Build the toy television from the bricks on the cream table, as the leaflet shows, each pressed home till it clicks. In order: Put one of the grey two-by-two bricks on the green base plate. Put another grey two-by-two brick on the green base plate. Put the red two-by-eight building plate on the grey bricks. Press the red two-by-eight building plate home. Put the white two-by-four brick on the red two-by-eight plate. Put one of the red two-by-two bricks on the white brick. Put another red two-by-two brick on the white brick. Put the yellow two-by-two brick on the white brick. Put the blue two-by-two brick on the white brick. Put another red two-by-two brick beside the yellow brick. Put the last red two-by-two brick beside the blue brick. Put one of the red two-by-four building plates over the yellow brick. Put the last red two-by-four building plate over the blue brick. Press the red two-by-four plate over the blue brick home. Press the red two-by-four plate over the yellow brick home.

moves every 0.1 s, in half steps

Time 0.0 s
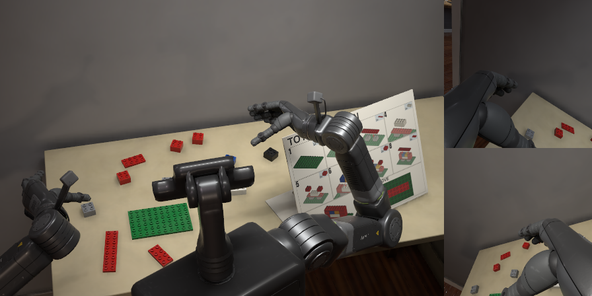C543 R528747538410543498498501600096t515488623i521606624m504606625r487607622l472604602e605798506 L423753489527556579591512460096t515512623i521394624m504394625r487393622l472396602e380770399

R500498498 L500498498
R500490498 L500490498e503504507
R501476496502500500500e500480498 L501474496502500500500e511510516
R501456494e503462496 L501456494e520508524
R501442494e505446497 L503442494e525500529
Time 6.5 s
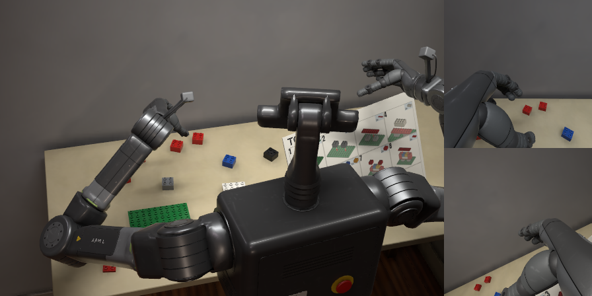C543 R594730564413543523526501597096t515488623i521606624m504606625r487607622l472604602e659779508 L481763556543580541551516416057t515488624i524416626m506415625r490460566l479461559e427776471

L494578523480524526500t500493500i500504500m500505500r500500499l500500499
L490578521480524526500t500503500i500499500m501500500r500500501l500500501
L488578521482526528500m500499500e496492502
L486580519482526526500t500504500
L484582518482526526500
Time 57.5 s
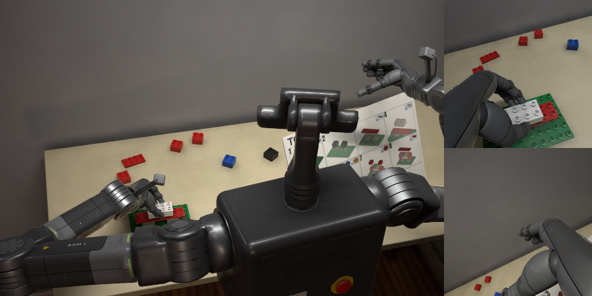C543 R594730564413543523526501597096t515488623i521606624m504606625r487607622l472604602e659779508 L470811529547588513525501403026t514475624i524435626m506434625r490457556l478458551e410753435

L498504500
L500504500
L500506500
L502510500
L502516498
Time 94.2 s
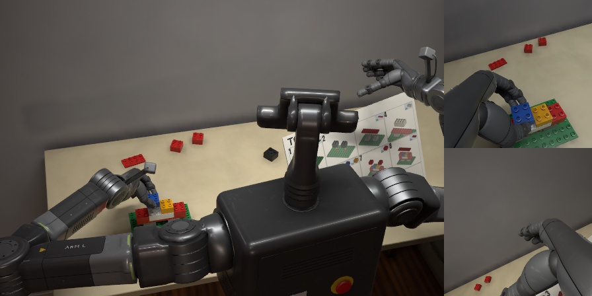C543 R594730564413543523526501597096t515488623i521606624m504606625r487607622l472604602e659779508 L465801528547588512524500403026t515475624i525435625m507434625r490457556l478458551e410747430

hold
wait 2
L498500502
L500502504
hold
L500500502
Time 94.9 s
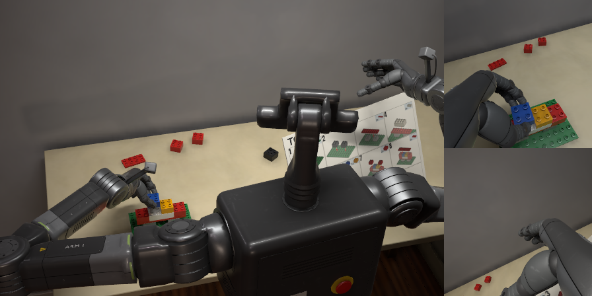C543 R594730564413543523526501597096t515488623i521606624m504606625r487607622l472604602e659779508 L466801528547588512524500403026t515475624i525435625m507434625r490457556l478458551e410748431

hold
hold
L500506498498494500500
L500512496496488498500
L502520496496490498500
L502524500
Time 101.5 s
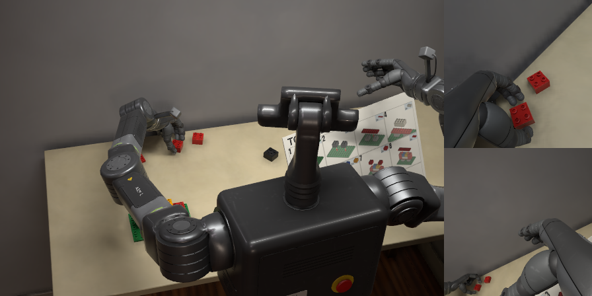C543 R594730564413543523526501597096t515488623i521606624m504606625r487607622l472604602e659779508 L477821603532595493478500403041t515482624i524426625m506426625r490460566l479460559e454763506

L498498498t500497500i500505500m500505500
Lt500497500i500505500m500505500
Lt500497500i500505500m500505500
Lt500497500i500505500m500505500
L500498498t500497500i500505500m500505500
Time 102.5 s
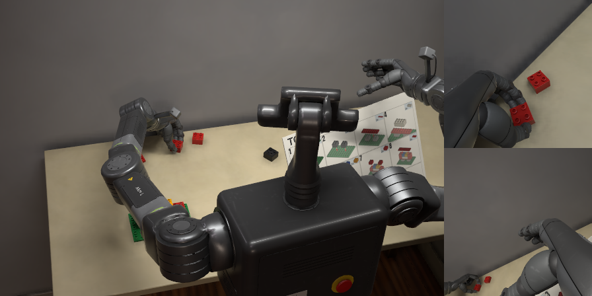C543 R594730564413543523526501597096t515488623i521606624m504606625r487607622l472604602e659779508 L476821603532595493478500403025t515476624i523435625m506435624r490460564l479460558e455763507

Lt505458482i497522492m499520491r500500497
L500486496r500500497l501500498
L499468492i498523491r500500497l500500498
L498446480500498500500t504458481r500500497l500500498
L499430462500492500500e420466459
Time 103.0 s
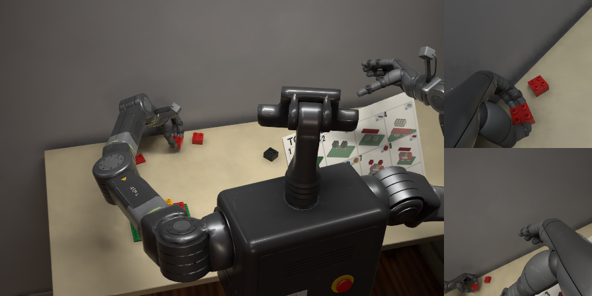C543 R594730564413543523526501597096t515488623i521606624m504606625r487607622l472604602e659779508 L477814601532595493479500402025t516476624i523435625m505436625r491460559l479460554e450761505

L502426440500486500500r499499498l500499498
L506432417500480500500
L509444401500478498500
L510456389500474498500r500499498l500499498
L509466385498474498500
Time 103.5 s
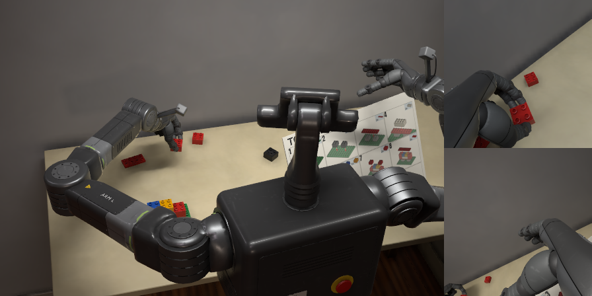C543 R594730564413543523526501597096t515488623i521606624m504606625r487607622l472604602e659780508 L478801580532595500497501400025t515476624i523435625m505436625r490459557l478459551e428751487

L511472382498472498500
L511480380498472498500r500498499e450482420
L511486380500474500500
L509492383500476500500
L510498387498478500500
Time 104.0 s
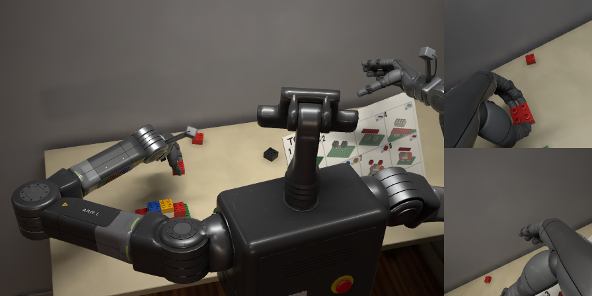C543 R594730564413543523526501597096t515488623i521606624m504606625r487607622l472604602e659780508 L481797552532595507519501402025t515476624i523435625m505436625r490457555l478458551e416748468

L508504395498482500500
L506508411498488500500
L506514429
L503518449e493502469
L503518468e496500482
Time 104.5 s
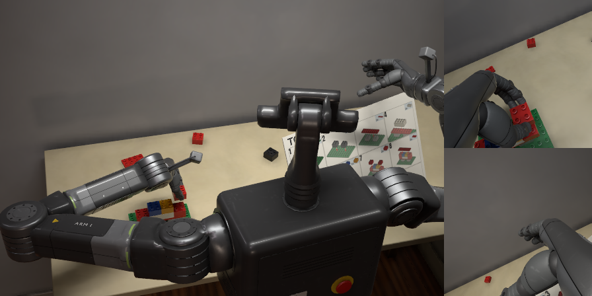C543 R594730564413543523526501597096t515488623i521606624m504606625r487607622l472604602e659780508 L482800534531595509526500403025t515476624i523435625m505436625r490457555l478458551e412750456

L501510484
hold
hold
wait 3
L498500502
Lt503458481
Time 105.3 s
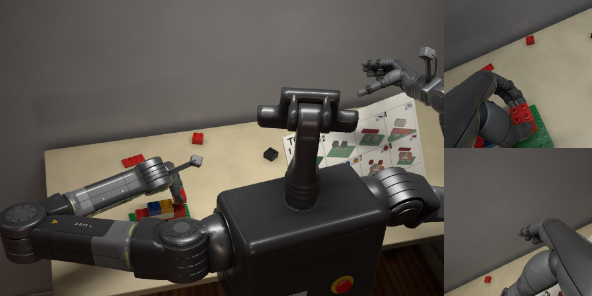C543 R594730564413543523526501597096t515488623i521606624m504606625r487607622l472604602e659779508 L482801533531595508526500403025t515476624i523435625m505436625r490457555l478458551e412750455

hold
hold
L500506500502500496500
L498512498
L496522498502500496500
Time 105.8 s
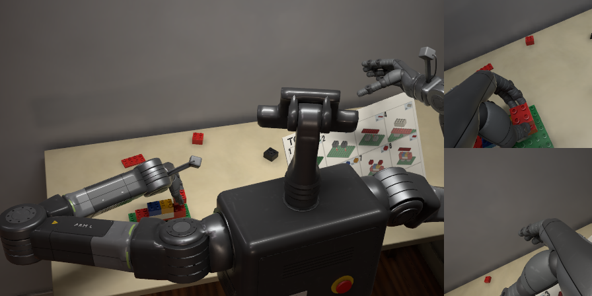C543 R594730564413543523526501597096t515488623i521606624m504606625r487607622l472604602e659779508 L482802533533594509526500403025t514476624i523436625m505435625r490457555l478458551e412751454

L496526498
L498522498
L498514498
L498506500
L498504500
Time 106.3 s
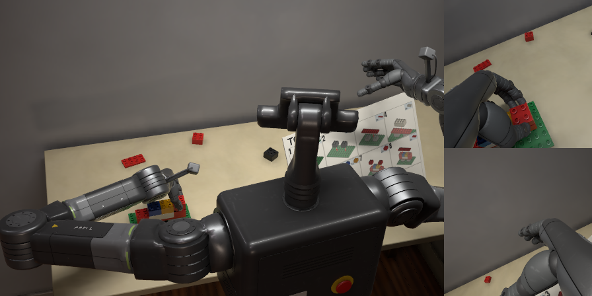C543 R594730564413543523526501597096t515488623i521606624m504606625r487607622l472604602e659780508 L482806532533594509526500403025t514476624i523436625m505435625r490457555l478458551e412753453

L500504500
L500506500
L500510500
L502518498
L502524496
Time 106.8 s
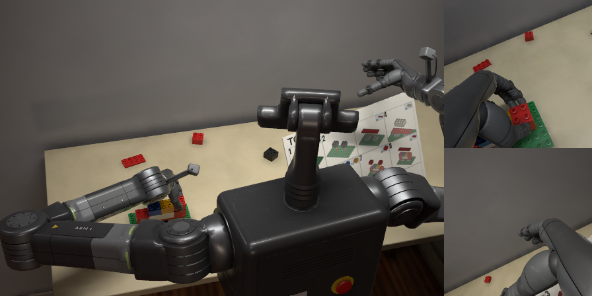C543 R594730563413543523526501597096t515488623i521606624m504606625r487607622l472604602e659779508 L482807533533594510526501403025t514475624i523436625m505435625r490457555l478458551e412753453

L502530496
L502524498t506458481
hold
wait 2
L502516498t502477493i499511496m500511496
L500512498t500499500i500500501m500501500
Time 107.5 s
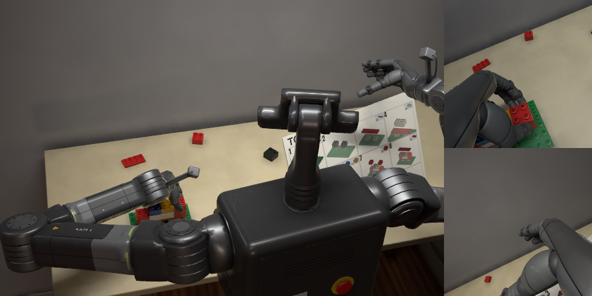C543 R594730563413543523526501597096t515488623i521606624m504606625r487607622l472604602e659780508 L482808532533594510526501403025t515476624i524436625m505436625r490457555l478458551e412754453

L500506500t500501500i500499500m500499500
L500500500t500501500i500499500m500499500
Lt500501500i500499500m500499500
L502492500t500501500i500498500m500498500
L508478503t500506500i500492500m500491500r500502504l500501503
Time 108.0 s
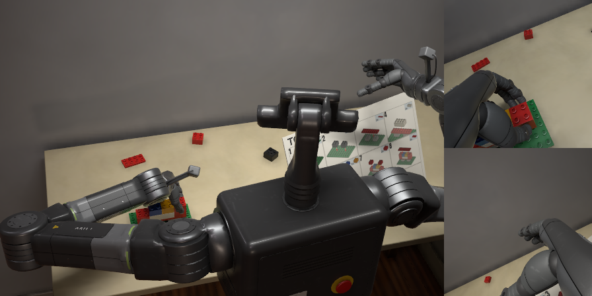C543 R594730564413543523526501597096t515488623i521606624m504606625r487607622l472604602e659779508 L482808532533594509526500403031t515479624i524433626m505433625r490457555l478458551e412754453

L515462511500498500500t500510500i500487500m500486500r500501503
L522456538502484498500t500511500i500485500m501485500r500502506l501502506e513490555
L526462568502472498500m501491500l500501504
L524472588504462496500l500500503
L520484591504458496500r500500502l500500502
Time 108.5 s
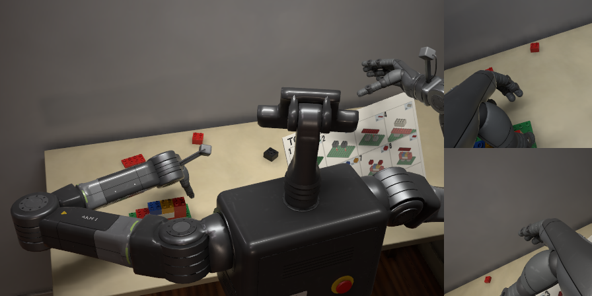C543 R594730564413543523526501597096t515488623i521606624m504606625r487607622l472604602e659779508 L487800543533593515540501408060t515491624i524416626m506416625r490460562l478460557e416754467

L516492589506456495500r500500502l501501502
L514496585506456497500r500500502l501500501e554516589
L511498581506458497500t500499500r500500502l500500501
L511500579506458497500r500500502l500500501
L511504577504458498500
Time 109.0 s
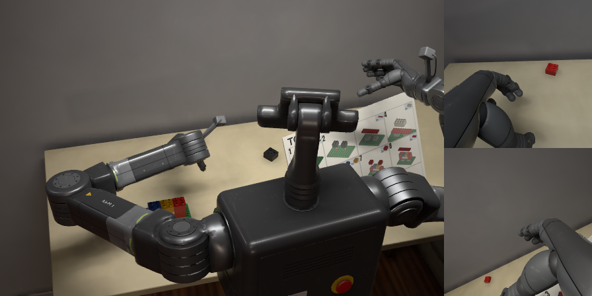C543 R594730564413543523526501597096t515488623i521606624m504606625r487607622l472604602e659779508 L491799565528591530570502428060t515491624i524416626m506416625r490460565l478461559e429758487

L509506577504456498500
L509508577506456497500e572510564
L507510578506458495500e576508559
L507514580506458495500e582508557
L506516584506458497500e590510556
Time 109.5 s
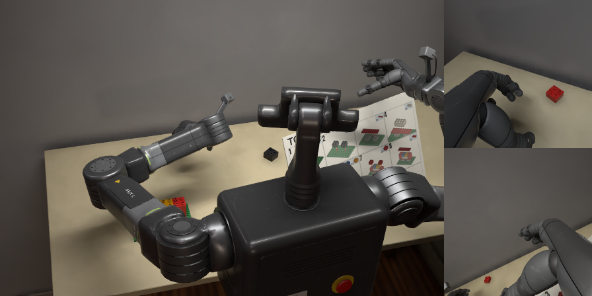C543 R594730564413543523526501597096t515488623i521606624m504606625r487607622l472604602e659779508 L493802585518590541590501457060t515491624i524416626m506416625r490460566l479461560e447761503

L506520586506458497500e599508553
L504524588506458497500e609504550
L500530584504462498500e616502544
L497534575504468498500e614500534
L493534555504480498500
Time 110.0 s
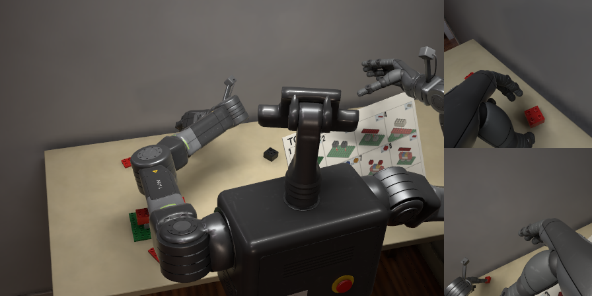C543 R594730564413543523526501597096t515488623i521606624m504606625r487607622l472604602e660779508 L493808606506588547599500488060t515491624i524416626m506416625r490460566l479461560e472762514

L489530537
L490518519
L495506507
hold
hold
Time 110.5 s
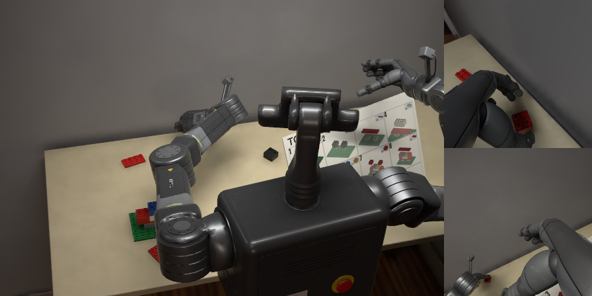C543 R594730564413543523526501597096t515488623i521606624m504606625r487607622l472604602e660779508 L492813611504587548600500492060t515491624i524416626m506416625r490460566l479461560e480762515

hold
hold
hold
L498496496
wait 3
L500516496t500497500i500502499m500503500
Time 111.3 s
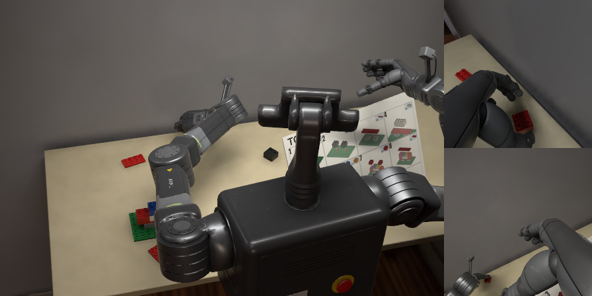C543 R594730564413543523526501597096t515488623i521606624m504606625r487607622l472604602e659779508 L492813611504587548600500492060t515491624i524416626m506416625r490460566l479461560e480762515

L499534494t500494500i500504499m500505500
L499544494i500505500m500505500
L498534496t500495500i500505500m500505500
L498518498t500496500i500505500m500505500
Lt500496500i500505500m500505500
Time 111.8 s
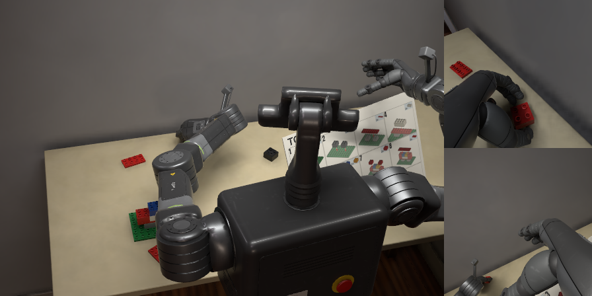C543 R594730564413543523526501597096t515488623i521606624m504606625r487607622l472604602e659779508 L492821610504587548600500492045t515484624i524423625m506423625r490460566l479461560e482766514

Lt500496500i500504500m500505500
Lt500497500i500504500m500505500
Lt500497500i500504500m500505500
Lt500496500i500504500m500505500
Lt500496500i500504500m500505500
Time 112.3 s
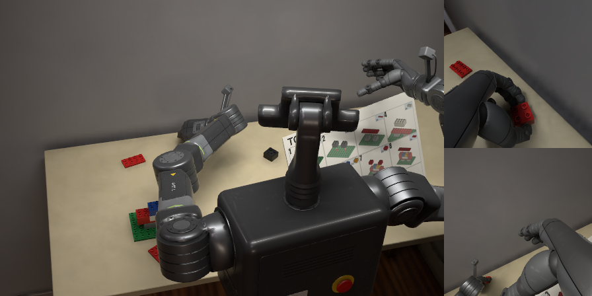C543 R594730564413543523526501597096t515488623i521606624m504606625r487607622l472604602e659779508 L492821610504587548600500492033t515478624i524430625m506431625r490460566l479461560e482766514

Lt500496500i500504500m500505500
Lt500501500i500504500m499500500
Li500504500m500499500
Lt501492499i499502500m500504499
Lt502473492i498509497m500512495r500500498l500500498
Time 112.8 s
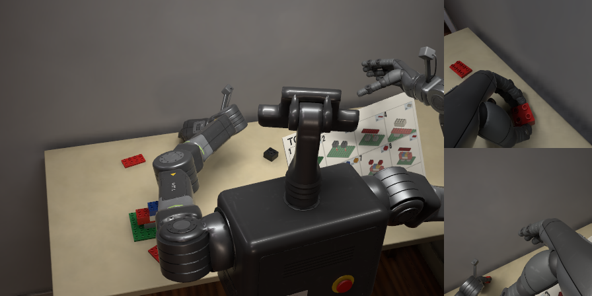C543 R594730564413543523526501597096t515488623i521606624m504606625r487607622l472604602e659779508 L492821610504587548600500492029t515478624i524434625m506433625r490460566l479461560e482766514

Lt504460484i497517494m499519492r500500497l501500497
L499488494t505457481i498521492m499521490
L497466490i498522492m499522490r500500497l501499497
L490446477500504500500r500500497
L480434460500514500500i496521492r500500497l500500498e406480487
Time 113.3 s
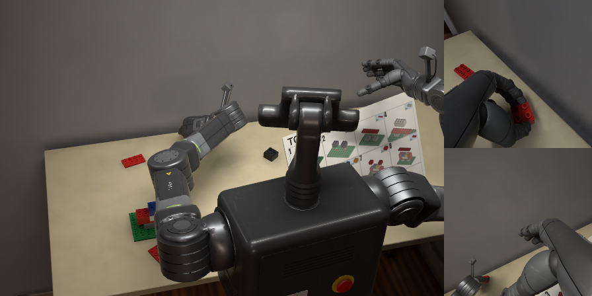C543 R594730564413543523526501597096t515488623i521606624m504606625r487607622l472604602e659779508 L491816609505587548600500491025t515475624i525435625m508434625r490460561l479460555e477765514

L470434440500524500500t505458480r500500497l500500498
L463440423500534500500
L462452413498540500500r500499497l500499498
L462460411500542500500
L464468415500544500500e387484424
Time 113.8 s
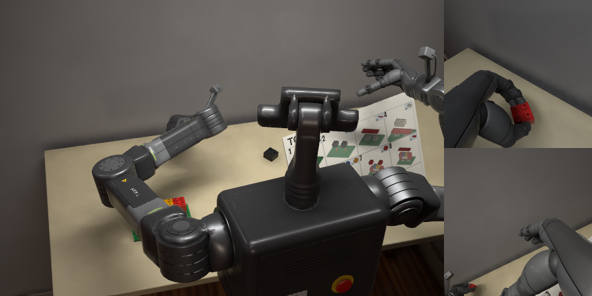C543 R594730564413543523526501597096t515488623i521606624m504606625r487607622l472604602e659779508 L484803591517587546594500465025t515474624i523434625m508434625r491459557l479459552e447762502

L464476417500544500500r499499499l500499499e396482419
L464480419498544500500e406480414
L464486417498544500500e415482407
L464486419500544500500r500499499e423480403
L464488419500542500500
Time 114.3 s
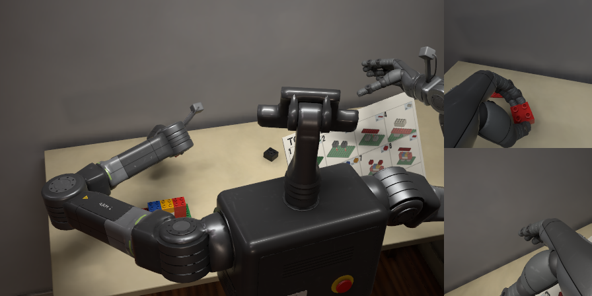C543 R594730564413543523526501597096t515488623i521606624m504606625r487607622l472604602e659779508 L476798572531588537575501434025t515474624i523434625m508434625r490458556l478458551e425758481

L464492419500542498500
L462492419500544498500
L462494417500544498500
L462496413500544500500
L459500407498542500500
